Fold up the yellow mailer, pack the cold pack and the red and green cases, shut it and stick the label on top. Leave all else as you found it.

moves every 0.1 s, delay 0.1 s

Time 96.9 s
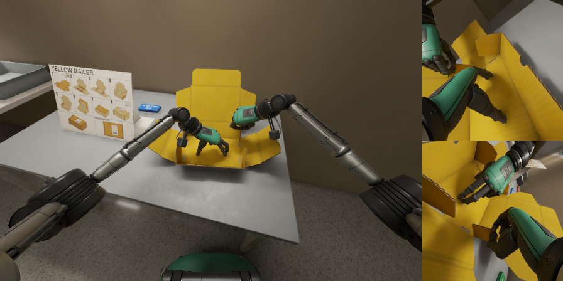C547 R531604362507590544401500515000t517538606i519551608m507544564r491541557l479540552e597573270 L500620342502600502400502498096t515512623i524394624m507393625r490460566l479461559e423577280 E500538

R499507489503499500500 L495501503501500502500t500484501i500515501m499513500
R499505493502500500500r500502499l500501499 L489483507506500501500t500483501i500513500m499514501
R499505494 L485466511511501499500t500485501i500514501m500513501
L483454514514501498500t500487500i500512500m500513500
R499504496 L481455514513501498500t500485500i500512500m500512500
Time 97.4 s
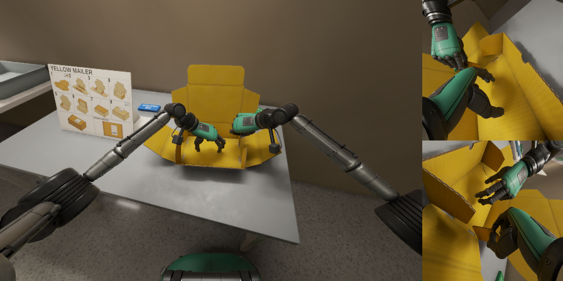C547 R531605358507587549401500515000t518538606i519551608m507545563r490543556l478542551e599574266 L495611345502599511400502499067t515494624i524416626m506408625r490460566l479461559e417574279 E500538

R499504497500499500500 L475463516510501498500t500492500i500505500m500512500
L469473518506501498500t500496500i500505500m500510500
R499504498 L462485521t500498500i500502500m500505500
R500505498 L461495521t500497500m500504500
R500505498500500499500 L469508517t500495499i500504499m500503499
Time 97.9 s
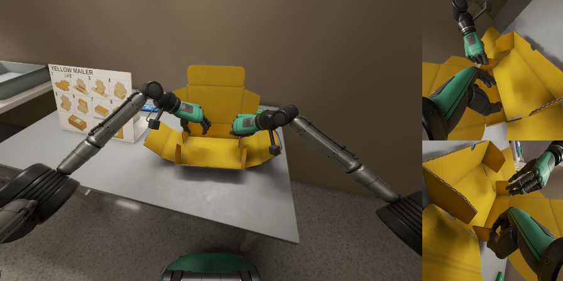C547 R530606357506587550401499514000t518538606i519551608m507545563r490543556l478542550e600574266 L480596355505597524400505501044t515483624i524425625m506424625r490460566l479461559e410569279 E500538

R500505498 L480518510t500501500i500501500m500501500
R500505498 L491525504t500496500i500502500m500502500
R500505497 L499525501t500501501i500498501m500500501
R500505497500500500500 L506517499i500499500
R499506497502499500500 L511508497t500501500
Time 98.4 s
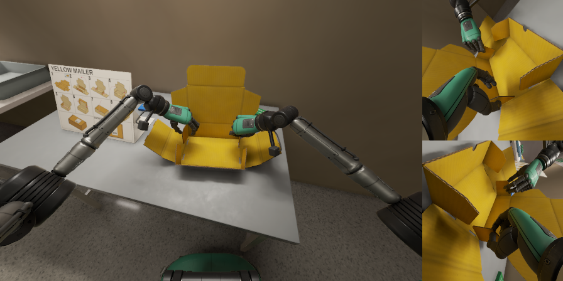C547 R530606357507586550401500514000t518538606i519551608m507545563r490543556l478542550e600574265 L474605359505597524400505501039t515480624i524427626m506426625r490460566l479461559e411572277 E500538

R498510495505497499500 L513504496e502500501
R496513492508496498500 L511503497
R495516492510495497500 L504503498
R495515493509496497500 L499503498
R498512496505497498500t501513494i504485489 L495503498
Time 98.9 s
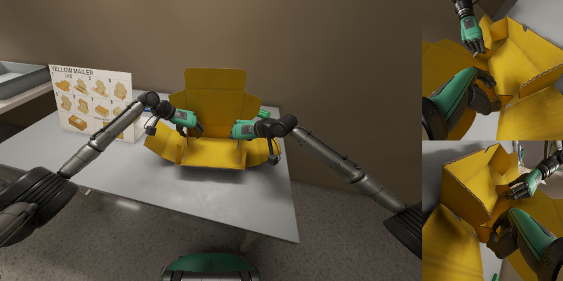C547 R529609355506579562400501509000t518537605i519551608m507545563r490543556l478542550e602577260 L478608357505597524400505501040t515481624i524426625m506426626r490460566l479461559e411572278 E500538

L495502498
R500506501500499500500
hold
L500501501
hold
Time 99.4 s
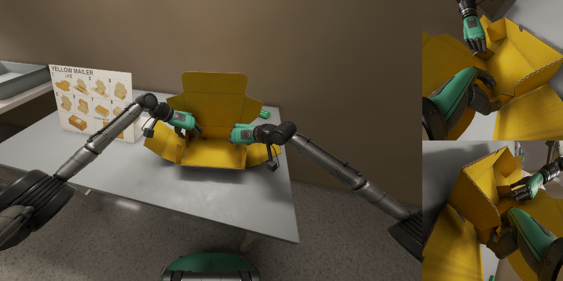C547 R528610354506576565400501508000t518537605i519552608m507545563r490543556l478542550e603577259 L476608356505597524400505501040t515481624i524426625m506426626r490460566l479461559e410572277 E500538

hold
Ri504485487
L500501502
L500502503
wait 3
L488497493502500500500t500496500i500504500m500505500
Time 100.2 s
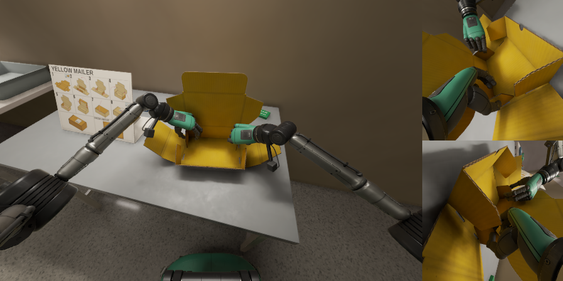C547 R528610354506576565400501508000t518537605i519552608m507545563r490543556l478542550e603577259 L476609357505597524400505501040t515481624i524426625m506426626r490460566l479461559e410572277 E500538

L477495484504500500500t500495500i500505500m500506500
L476495476506500500500t500495500
Rt500512495 L484496471507500500500t500496500i500505500m500505500
L492496467508500500500t500496500i500504500
L496496464509500500500t500499500i500501500m500501499
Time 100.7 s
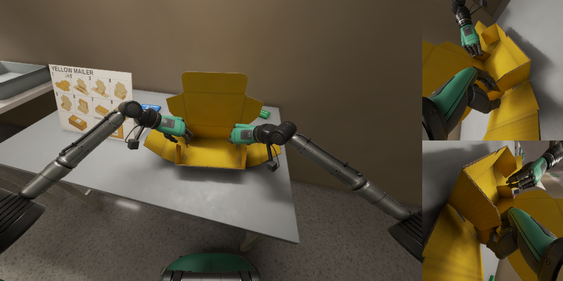C547 R528610354506576565400501508000t518537605i519552608m507545563r490543556l478542550e603577259 L468606345505594535400505501026t515474624i524433625m506434626r490460566l479461559e396573263 E500538

L497497463509500500500t500492498i500503499m500505498r500500499l500500499
L498497465508500500500t500499500i500501500m500501500r499500500l501500500
R499505501 L499498478505500500500t500494499i500503500m500503500
Lt501487496i499507498m500506498r500500498l500500498
Lt500501500i500500501m500499500r500500501l500500501
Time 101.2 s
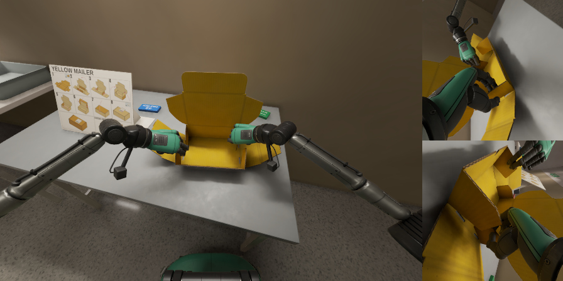C547 R528610354506576565400501508000t518537605i519551608m507545563r490543556l478542550e603577259 L467604331505589546400505502015t516467623i523437625m506438625r490460565l479461559e386570251 E500538

Lt499503502i500501501m500501501r500500501l500500501
Lt499504503i501501502m500502502
Li500505500m500504501
Lt500494500i500507500m500505500
Lt500494500i500507500m500506500
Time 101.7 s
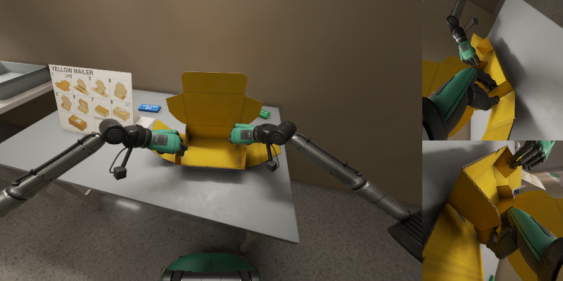C547 R528610354506576565400501508000t518537605i519552608m507545563r490543556l478542550e603577259 L467604331505589545400505502011t515467625i524441626m506441626r490460566l479461560e387570251 E500538

Lt500494500i500506500m500506500
Lt500495500i500506500m500506500
Rt500512496i504484487 Lt500494499i500505499m500504499
Lt501493498i499505498m500503498r500500499l500500499
Lt502483493i497509496m500507496r500500497l500500497
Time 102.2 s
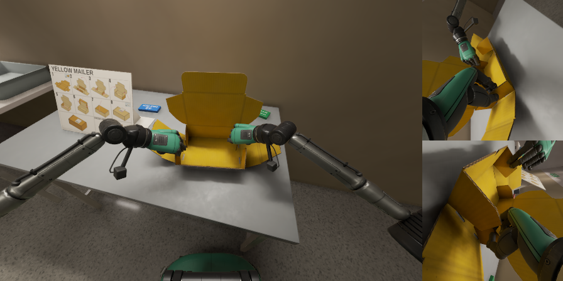C547 R528610354506576565400501508000t518537605i519551608m507545563r490543556l478542550e603577259 L467604331505589545400505502000t515462625i525447626m506448626r490460566l478461560e387570251 E500538

Lt503473487i496514493m499511493l501500497
Lt503472487i496515493m499512493r500500497
L500500501499500500500i496516493m498513493r500500497l501499498
L502501507493500500500l501499498
L505503513487500500500r500500497l500500498
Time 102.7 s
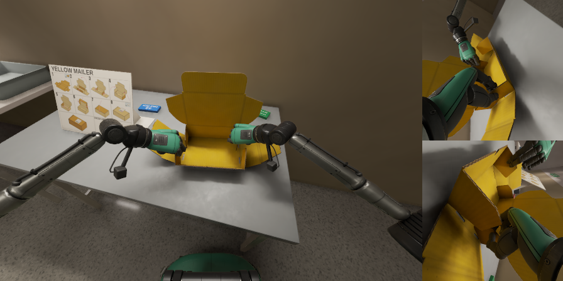C547 R528610354506576565400501508000t518537606i519551608m507545563r490543556l478542550e603577259 L467604332505590542400505502000t516460624i525448626m509449625r490460562l479460556e388571252 E500538

L507504517483501501500m496512494r500500497l500500498
L506506517482501501500
L504507517482501500500t504472487i495513494m498513493r500499497l500499498
R500505501500500499500 L503507516483501500500
R500506500503500499500 L502507514487501500500
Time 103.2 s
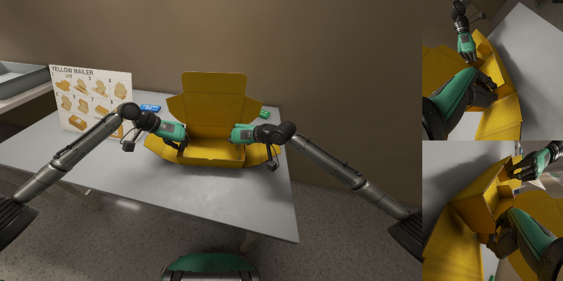C547 R528610354506576565400502508000t518536606i519551608m507545563r490543556l478542550e603577259 L470607339505599513400505502000t513461624i523450625m501448625r490459558l478459553e400573268 E500538

R500506498507500498500 L501506511491501500500m504513492r500499498l500499498
R501506497508499497500 L500505508495500500500
R501506496509499497500 L500504506
R500506496510499497500t500513494i504485487 Lr500498499
R499506496511500497500
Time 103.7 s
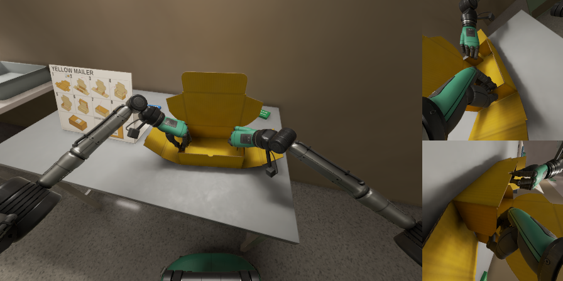C547 R529610354509565576400504508000t518536607i519550607m507545563r490543556l478542550e604578255 L470608342505600503400505502000t514461624i523449625m503448625r490458556l478458551e404572272 E500538

R499506497513499497500
R500507498516499496500t500514492
R500507498517499496500
R500508499516499496500
R500508500511499497500
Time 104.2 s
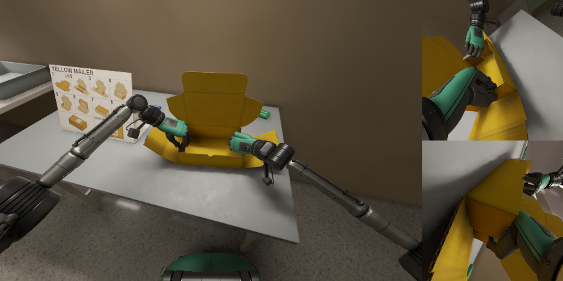C547 R529609354511542590401508509000t518536607i519550607m507545563r490543556l478542550e603584247 L470608342505600503400505502000t514461624i523449625m503448625r490457556l478458551e404572273 E500538

R500508501
R500508501502499499500 L499503502500500500500
hold
Ri503486489 L500503502
hold
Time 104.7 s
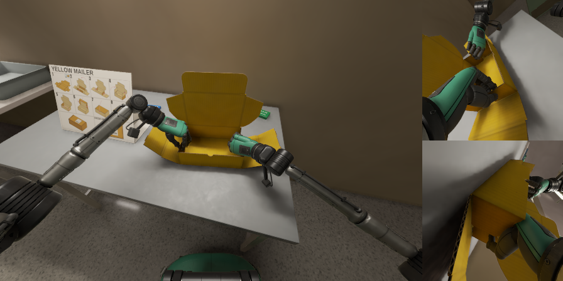C547 R529609354510538592401509508000t518535607i519550607m507545563r490543556l478542550e603584246 L470608342505600502400505502000t513461624i523449625m503448626r490457556l478458551e405572273 E500538

hold
R500508501500500500500 L500501501500500500500t505472487m502515491
hold
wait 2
L500501501500500500500
hold
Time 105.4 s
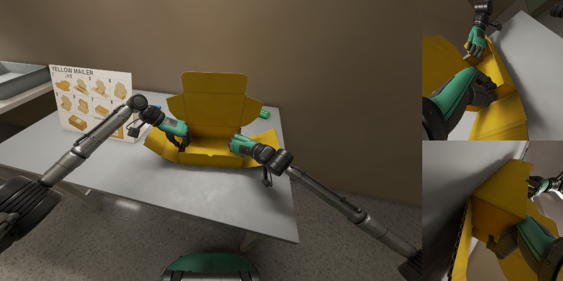C547 R529609354511538592401508508000t518535607i520550607m507545563r490543556l478542550e603584246 L470608342505600502400505502000t513461624i523449625m504448626r490457556l478458551e405572273 E500538

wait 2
Lt505473487i497512495m501514491
Lt502487495i499506498m501507496
Ri503487490 Lt500501500i501500500m501500500
Li501499500m500499500
Lt500501500i500498500m499498500
Lt500501500i500498500m499498500
Lt500503500i500497500m500497500
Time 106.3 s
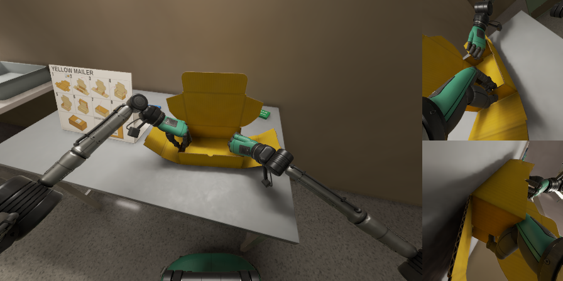C547 R529609354511538592401508508000t518536607i519550607m507545563r490543556l478542550e603584246 L470608342505600502400505502002t513463624i523447625m504445626r490457556l478458551e405572273 E500538

Lt501507500i500492500m501494500r500501502l500501501
Rt499515491 Lt502505500r500502506l501502505
Lt502502500m502496499r500502505l500502504
Lt501498500i500499500m501499499r500503505l501502504
L499489502501499500500t500503500i500495500m501495500r500502504l501501504
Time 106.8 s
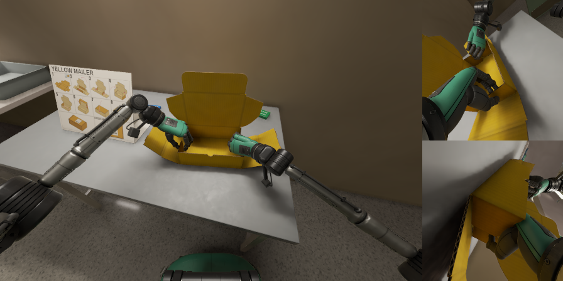C547 R529609354511538592401508508000t518536607i519550607m507545563r490543556l478542550e603584246 L470608342505600502400505502014t515468624i523440625m505439625r490459561l478460555e405572273 E500538

L496473502t500510500i500489500m501489500l501500504
L489463504501500499500t500515500i500484500m501484500
L479465505499502497500t500518500i500482500m500482500r500499501
L468472507498503495500t500515500i500486500m500486500r500499501l500500501
L459477509498503493500r500499501
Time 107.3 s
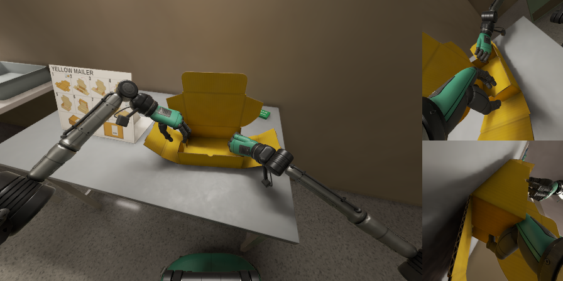C547 R529609354511538592401508508000t518535607i519550607m507545563r490543556l478542550e603584246 L464595343508600503400508503047t515484625i523422625m506421625r490460565l479461559e401567274 E500538

L456482510498503493500r500500501
L456487510498504493500
Ri503488491 L456494510498503493500
L457502509498502491500
L458510509498501490500
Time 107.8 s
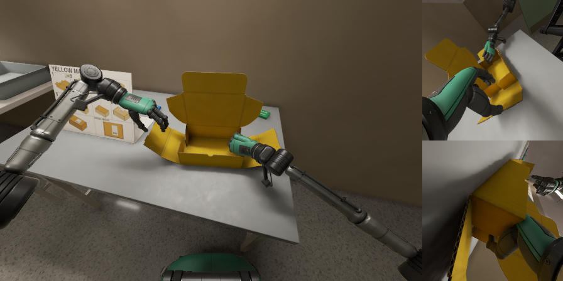C547 R529609354511538592401508508000t518536607i519550607m507545563r490543556l478542550e603584246 L442587347521598499403521508060t515491625i523416625m506416625r490460566l479461560e399563274 E500538

Rt500516490 L459518510498501489500
L463522510499501489500
L468522508499500491500
L473521507499500493500
L480516506499500495500
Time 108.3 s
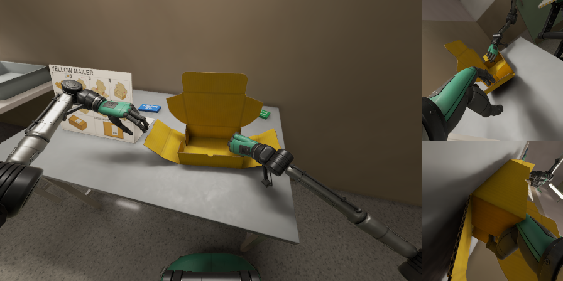C547 R529609354511538592401508508000t518536607i519550607m507545563r490543556l478542550e603584246 L424596351539592497408539508060t515491625i523416625m506416625r490460566l479461560e403559280 E500538

L491509504
L498503502500500500500
hold
hold
R500507501504500499500 L502518500
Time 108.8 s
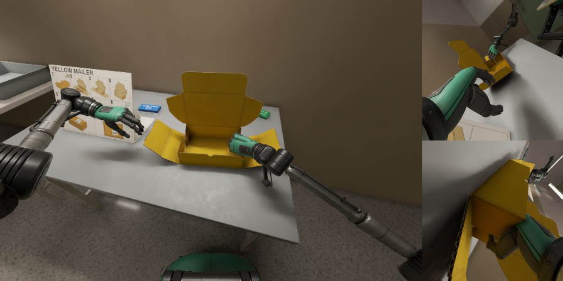C547 R529609354511538592401508508000t518536607i519550607m507545563r490543556l478542550e603584246 L420599352542591497410542508060t515491625i523416625m506416625r490460566l479461560e406556283 E500538

R500507501507500499500 L507531499
R500506501509500499500 L518524499499500497500
R501507500509500499500t501516490 L528503498499500494500
R501508499508500499500 L536485497499500490500e492522483
R501509499 L539477496499500487500
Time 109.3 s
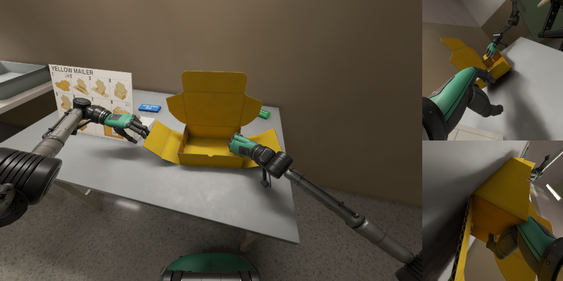C547 R529608354511531594401508509000t519536607i519550607m507545563r490543556l478542550e601587243 L429605351547588496412547508060t515491625i523416625m506416625r490460566l479461560e407564280 E500538

L542477497499500484500
L545483497498500483500
L548490497498500484500
R501509499 L546495496499500487500
L531498498499499492500m500499500
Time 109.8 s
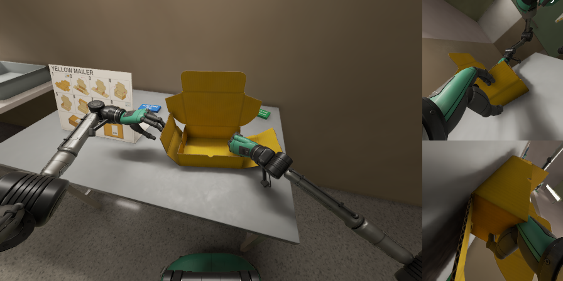C547 R529608354511531594401509509000t519536607i519550607m507545563r490543556l478542550e601587244 L452596349568573494427568506060t515491625i523416625m506416625r490460566l479461560e411574275 E500538

hold
Li501499500
L500500500
hold
Li500498500
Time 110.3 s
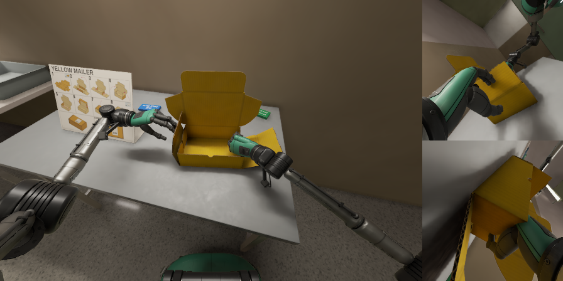C547 R529608354511531594401509509000t519536607i519550607m507545563r490543556l478542550e601587243 L458595348572570494431572505060t515491625i524417625m506415625r490460566l479461560e411576274 E500538

hold
hold
L501500501i500498500
L502500501
hold
Li500498500
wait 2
L519508499500500498500
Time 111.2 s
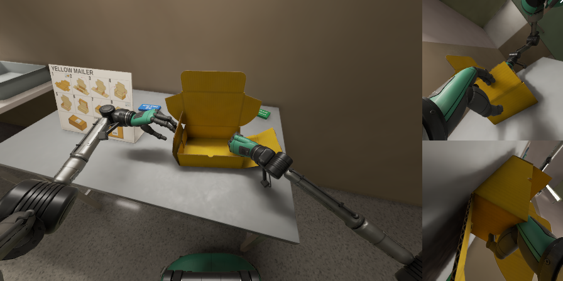C547 R529608354511531594401509509000t519536607i519550607m507545563r490543556l478542550e601587243 L458595348572570494431572505061t515491625i524416625m506415625r490460566l479461560e411576274 E500538

L536515497e511511497
L535517497500500504500e507508497
L521513499501500512500t500498500i500502500m500502500e499501498
L512514500502500516500t500496500i500505500m500504501
L509516500501500517500t500496500
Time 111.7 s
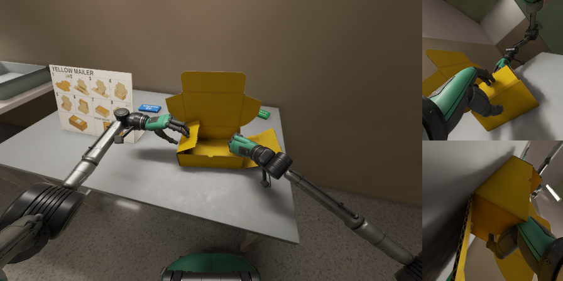C547 R529608354511531594401509509000t519536607i519550607m507545563r490543556l478542550e601587244 L470603347564577495423564507058t515490625i524416625m506417625r490460566l479461560e414579273 E500538

L506515500501500512500t500496500i500505500m500504501
L504512500500500506500t500496500i500505500m500499500
L504508501500500503500t500496500i500505500
L505504501t500496500i500499500
L507501500500500502500t500496500i500498500
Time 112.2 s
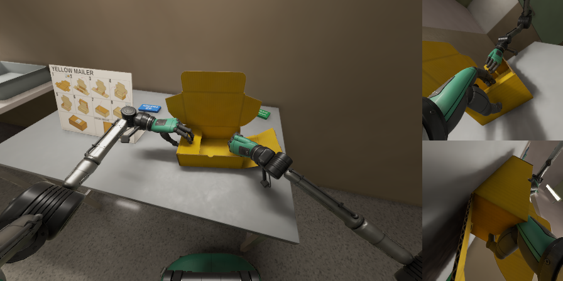C547 R529608354511531594401509509000t519536607i519550607m507545563r490543556l478542550e601587244 L472608347554584495416554507049t515484625i524422625m506418625r490460566l479461560e414578274 E500538

L507501500500500502500t500501500i500500501
L503504500501500503500t501493499i500505500m500504500l500500499
L499509501501500505500t501491499i500504500r500499499l500500498
L495513501500500507500r500499498
L494513502500500508500i500503500
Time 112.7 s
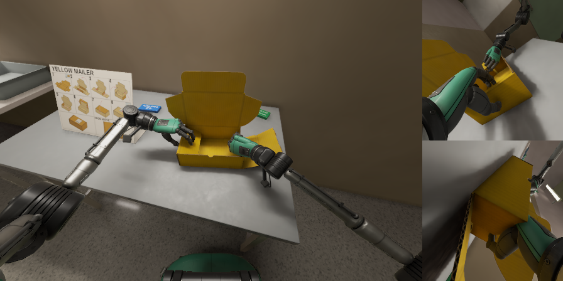C547 R529608354511531594401509509000t519536607i519550607m507545563r490543556l478542550e601587244 L472610347548588496412548508041t515478624i524423625m506422625r490460565l479461558e413578274 E500538

L497510501501500512500i499507499m500503499
L501508501501499516500t500499500
L503508500500499518500t500497500m500503500
L503507500500500518500m500502500l500500499
L503507500500500514500t500497500i500504500m500502500
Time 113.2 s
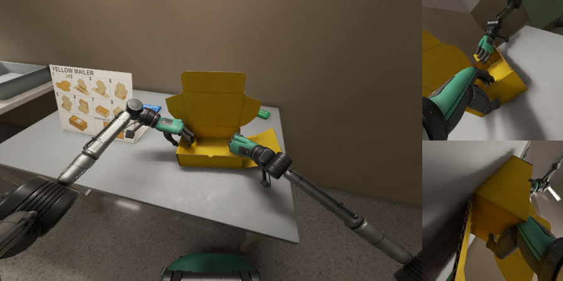C547 R529608355512531594401509509000t519536607i519550607m507545563r490543556l478542550e601587244 L471611347524597499403524508033t515474624i523428624m506425625r491459561l478461557e411575276 E500538

Lt500497500i500504501m500502500
Li500503501m500502500
R500501501500500500500 L500501501500500500500t500497499m500503500
Lt500496499i500503500m500503500r499500502
Lt500494499i500504500m500504500
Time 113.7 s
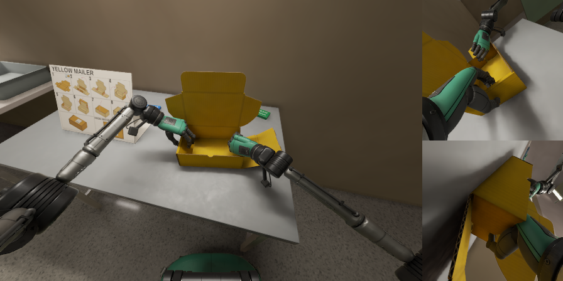C547 R529608354512533593401509509000t519536607i519550607m507545563r490543556l478542550e602586245 L471611347519598500402519508027t516473624i524432625m506429625r490459563l478461557e410574275 E500538

R500502500 Lt500493498i499504499r499500500
L500502501t500491498i499505499m500504499
Lt501489498i499506499m500504499r500500499l501499499
Lt501488497
R500503500502500500500t502520487i504484488 L500503501t501487497i499506499m500503499
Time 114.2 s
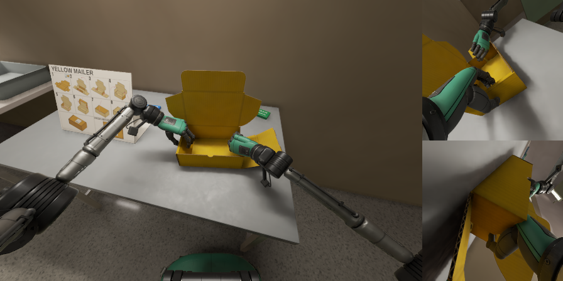C547 R529608354512531594401509509000t519536607i519550607m507545563r490543556l478542550e601586244 L471611347519598499402519508022t516471624i524435625m506434624r490459562l479460556e411574276 E500538

R500507499505500500500t502524483i505481484 L500506501499500499500t501486496i499507498m500503499
R500510498507499499500i505480483 L501509501498500499500t501485496i499507498m500504499r500500499
Rt502526482i505479482 L501509501499499503500t501484495i499507498l500500499
L502508501499499507500t501483495m500503499
R501511498t502525481 L502508501499499509500t501482494i499506498
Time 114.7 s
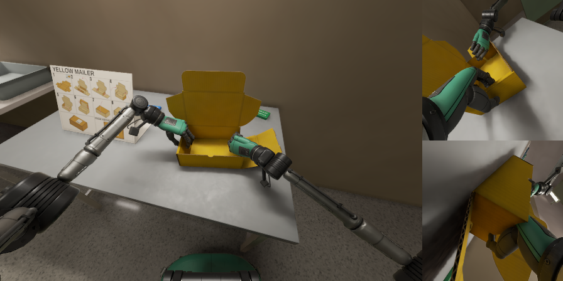C547 R529608355511529595401509509000t519537607i519550608m507545563r490543556l478542550e601587244 L471612348514599500401514508017t516469623i523438624m506437623r490458560l478460555e411574277 E500538

R501511499505500500500i505479481 L502507501499500508500t501482494i499506498m500503499
L502507501t502480494i499508498m500504499
Li499509498m500505499
Lt502479493i499510498r500499500l501500499
Lt502478492m500506498
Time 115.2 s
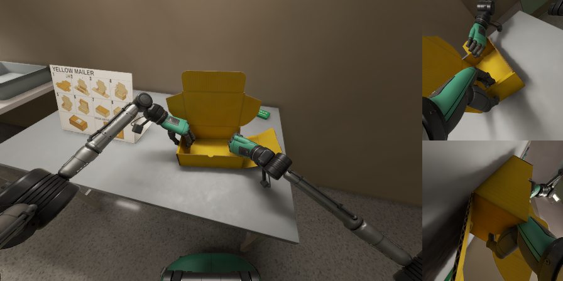C547 R529608355512529595401509510000t519537607i519550608m507545563r490543556l478542550e601587244 L471612348507600500401507508016t516468624i524438625m506438623r490458559l479460554e412572278 E500538

Lt502476491i498511497
L501506501499500498500
L498504501498500491500t502474490m499507498
L495502501498500484500t503473489i498512496m499507497r500500499l500499499
L494500501498500481500
L494499502498500480500t503473488i498514495m500510495
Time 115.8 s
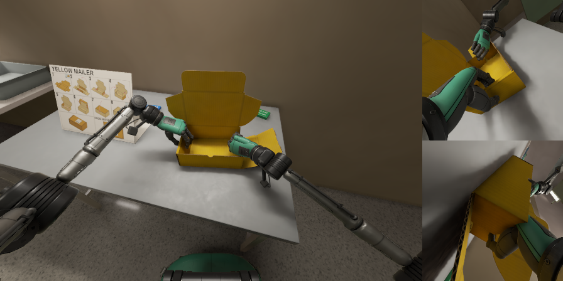C547 R529608354512529595401509510000t519537607i519550608m507545563r490543556l478542550e601587243 L470611347524597498403525508015t515467623i524437625m506437624r490457559l478459553e411575275 E500538

L494498502497500480500t503473488i498516494
L494497502497500480500t503472488m500512494
L494497502497499479500
L494497502497499481500t503471486i497516493r500501499l500500499
L495498501498499487500t503471486i496516493m499512493
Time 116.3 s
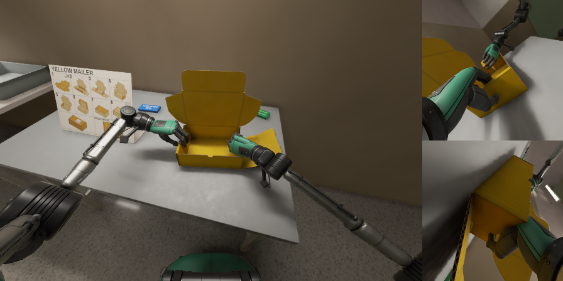C547 R529608354512529595401509510000t519537607i519550608m507545563r490543556l478542550e601587243 L469610347553585496416553507012t516464623i525438625m507438624r490457560l478459553e413579273 E500538

hold
L498497501498500497500t504471486i497518493m499513493r500500498
Lt504470485i498519492m499514492
L498497502
Lt504468484m498514492l500499499
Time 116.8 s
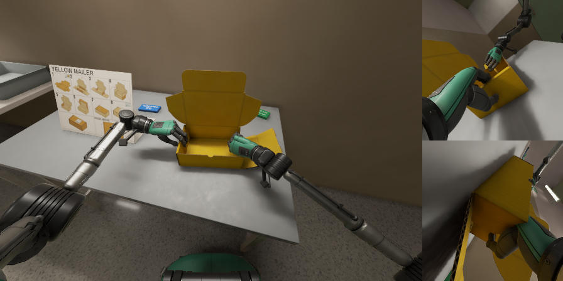C547 R529608354512529595401508509000t519537607i519550608m507545563r490543556l478542550e601587243 L468610347555583496417555507010t516464622i525438625m507439624r489456559l478459552e414579273 E500538

hold
Lt505467482i496520491m498515490r500500498
L499499501499500502500
L501503502500500509500
L502505501500500514500
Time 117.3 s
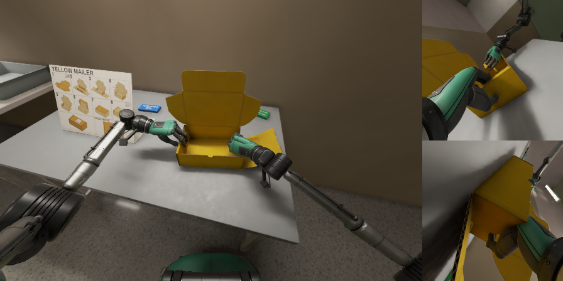C547 R529608354512529595401509510000t519537607i519550608m507545563r490543556l478542550e601587243 L469611347550586497414550507009t516463622i525439625m504439624r490456558l478458551e413579273 E500538

L503508501499500516500
L504510500498501517500t504468483m501516490r500500498e496491506
L503512500498501517500t504469483
L502513500497501513500i495520491
Lt504462479i495523491m498518492
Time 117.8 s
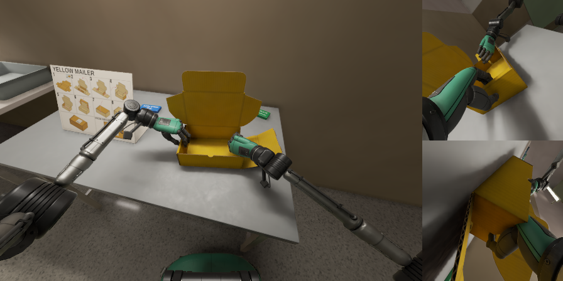C547 R529608355512529595401509510000t519537607i519550608m507545563r490543556l478542550e601588244 L469611349529596502405529508008t517462622i525439625m507439623r490457553l478458551e410575275 E500538

hold
Lt504462478
Lm501518491
L500511499496501502500i490521491
L499507499495502501500
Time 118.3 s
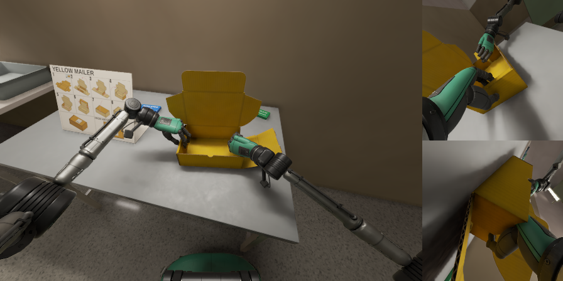C547 R529608355512529595401509510000t519537607i519550608m507545563r490543556l478542550e601588244 L469610348528596502404528507007t518463623i528440625m510440624r490457553l478458551e410575275 E500538

L499504499495502499500
L499500499496502498500i497523490
L498498500497501495500
L497497501497501490500
L497498501497500486500i492519491m495516491
